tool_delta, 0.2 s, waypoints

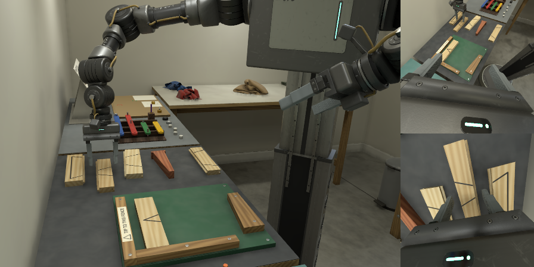R -297 444 1021, 4 99 -13, -96 0 -29, 66. L 212 156 665, -62 58 53, 75 22 63, 110. Base. Camera 1361, 1 32 95, 100 -4 0

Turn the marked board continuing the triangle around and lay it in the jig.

R499499503 L500500500 B500500500
